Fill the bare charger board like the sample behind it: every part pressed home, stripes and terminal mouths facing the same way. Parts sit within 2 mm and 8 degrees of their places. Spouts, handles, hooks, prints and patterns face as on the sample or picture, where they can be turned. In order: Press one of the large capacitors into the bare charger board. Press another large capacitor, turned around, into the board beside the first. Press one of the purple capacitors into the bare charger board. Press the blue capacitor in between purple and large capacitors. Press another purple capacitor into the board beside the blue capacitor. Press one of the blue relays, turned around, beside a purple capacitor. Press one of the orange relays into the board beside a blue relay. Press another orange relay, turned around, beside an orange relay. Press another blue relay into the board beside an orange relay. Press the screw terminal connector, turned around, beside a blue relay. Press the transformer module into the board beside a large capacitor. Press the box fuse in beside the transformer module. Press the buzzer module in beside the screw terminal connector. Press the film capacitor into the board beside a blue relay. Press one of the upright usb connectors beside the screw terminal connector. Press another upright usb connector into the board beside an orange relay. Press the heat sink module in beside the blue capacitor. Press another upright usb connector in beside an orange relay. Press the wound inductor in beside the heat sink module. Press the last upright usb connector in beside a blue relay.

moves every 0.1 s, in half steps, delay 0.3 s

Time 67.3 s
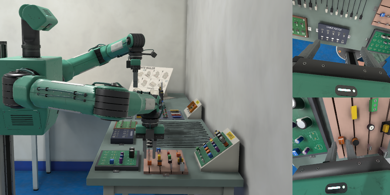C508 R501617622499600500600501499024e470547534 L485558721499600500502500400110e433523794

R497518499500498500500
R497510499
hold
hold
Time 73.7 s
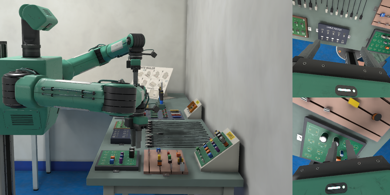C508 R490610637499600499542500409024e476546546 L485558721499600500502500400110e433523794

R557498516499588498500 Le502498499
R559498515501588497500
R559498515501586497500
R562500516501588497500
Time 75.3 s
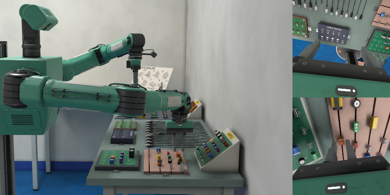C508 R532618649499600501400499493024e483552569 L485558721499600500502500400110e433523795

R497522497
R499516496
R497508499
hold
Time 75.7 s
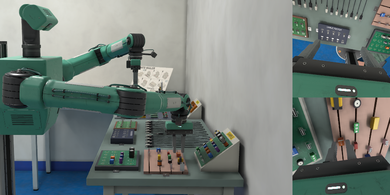C508 R532621649499600501400499492024e483554569 L485558721499600500502500400110e433523795

hold
R499498498500500500476
hold
hold
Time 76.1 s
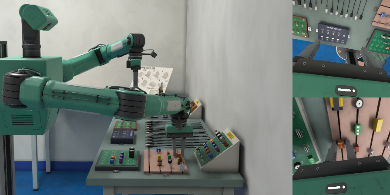C508 R532623649499600501400499492024e483555569 L485558721499600500502500400110e433523795

hold
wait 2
R497492497
R497484497
R497476499
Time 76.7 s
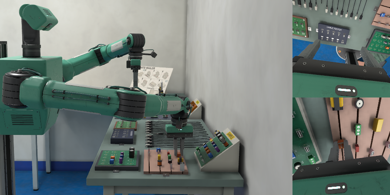C508 R532623649499600501400499492014e483555569 L485558721499600500502500400110e433523795

R496468499500496500500
R484456497500476500500
R469448495500454500500e499468484
R449454491500434500500
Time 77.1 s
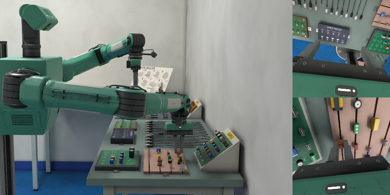C508 R532619649499600501400499492014e483553569 L485558721499600500502500400110e433523795

R432468490500420500500
R426484490500412500500
R429494489498412501500e493494471
R431498488498414501500e490496476
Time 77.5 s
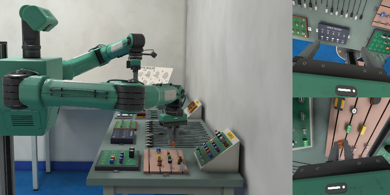C508 R521609648500600501415501447014e482547562 L485558721499600500502500400110e433523794

R434500489499414503500e493498477
R434500489499412503500
R434502491498412501500
R439496492500414500500
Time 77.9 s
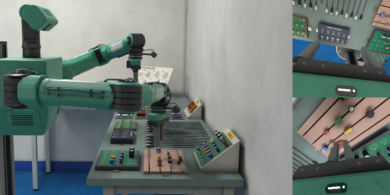C508 R507608645500600501466501406014e480546555 L485557721499600500502500400110e433522795

R436498491501414502500e495496483
R436498489499414503500
R434498489498412501500
R432500492501412502500
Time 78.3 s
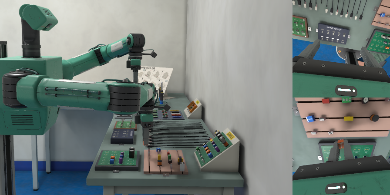C508 R495609644500600501523501403014e479546552 L485558721499600500502500400110e433523795

R430500491501414502500
R425502488500414500500e495496489
R421508487498416501500e498498492
R430522491499428503500e499512498
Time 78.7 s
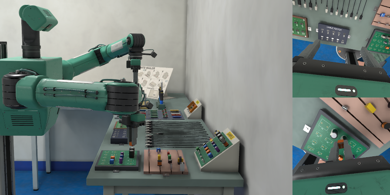C508 R479609641499600501583501444014e477546548 L485558721499600500502500400110e433523794

R448538493501446502500e499520498
R471540494500470500500e500520500
R489532497
R497518499
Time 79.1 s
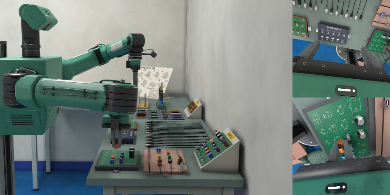C508 R465613639499600500600501495014e477547547 L485558721499600500502500400110e433523795

hold
hold
hold
R497502499
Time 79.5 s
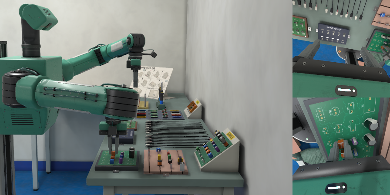C508 R463618639499600500600501499014e477550547 L485558721499600500502500400110e433523795

R499504496
R498506494
R498508494
R497512499
R499516503
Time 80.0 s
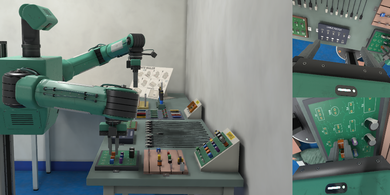C508 R463619639499600500600501499014e477550547 L485558721499600500502500400110e433523795

R498526501501500502500
R497536499
R497534499
R497532499
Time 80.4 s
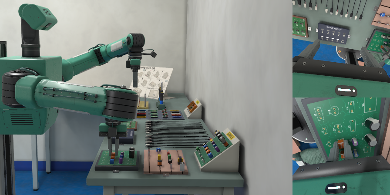C508 R463620639499600500600501499014e477551547 L485557720499600500502500400110e433523794

hold
hold
R497514499
R497500499500500500510
R497496499
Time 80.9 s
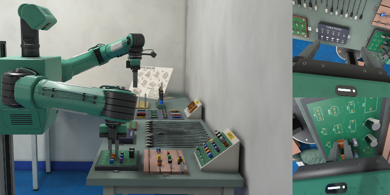C508 R463621639499600501600501499014e476552546 L485558721499600500502500400110e433523794

hold
hold
hold
hold
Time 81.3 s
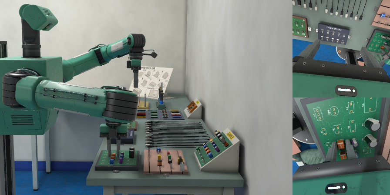C508 R464620639499600501600501499024e476552546 L485558721499600500502500400110e433523795

hold
R499486498
R500470500
R508456506
R521454512
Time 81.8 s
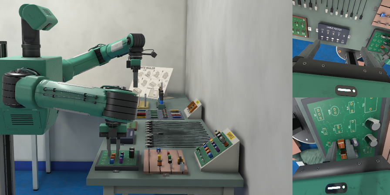C508 R463620639499600501600501499024e476551546 L485558721499600500502500400110e433523795

R548468527500498500500
R573486540500494500500
R588494548500494500500e519490547
R588498548500494500500
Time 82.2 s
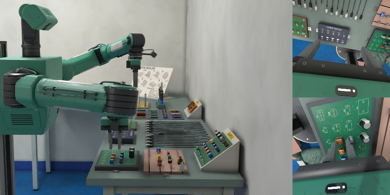C508 R467611641499600501600501499024e478546549 L485557721499600500502500400110e433523795

R586498546500492500500
R586498546500492500500
R586500548501492497500
R586504548501494497500
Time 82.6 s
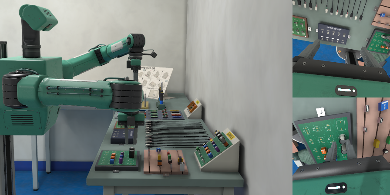C508 R486610652498600500600502504024e481545560 L485558721499600500502500400110e433523794

R576518541499494498500
R558532532e507518555
R534536516501498497500e503516530
R512532505
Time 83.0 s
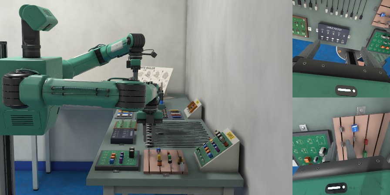C508 R504611663498600500600502509024e484548573 L485558721499600500502500400110e433523794

R499518498
hold
R497500499500500500500
hold
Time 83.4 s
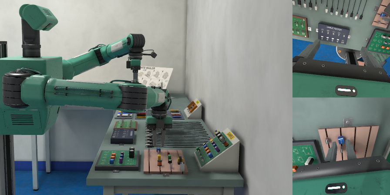C508 R511618666498600500599502511024e484550577 L485558721499600500502500400110e433523794

hold
R497508499
R497516499
R497518499
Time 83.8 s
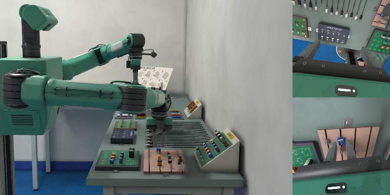C508 R511619666498600500599502511024e484550577 L485558721499600500502500400110e433523794

R497514499
R497508499
hold
hold
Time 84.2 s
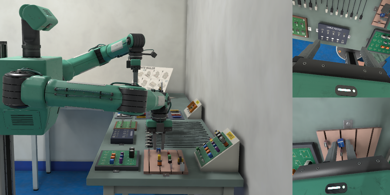C508 R511622667498600500599502511024e484553577 L485558721499600500502500400110e433523794

R497498499500500500476
hold
hold
R499498498
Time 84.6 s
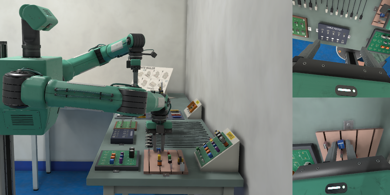C508 R511623667498600500599502511022e484553578 L485558721499600500502500400110e433523794

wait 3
R497492499
R497484499
R497476499
R495470497
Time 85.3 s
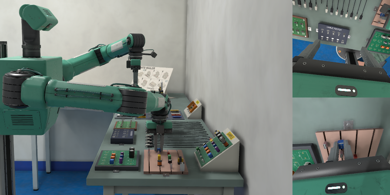C508 R511623667498600500599502511014e484553578 L485558721499600500502500400110e433523794

R487458493
R474448489500502500500
R450452480500504500500e498470473
R426466473500506500500
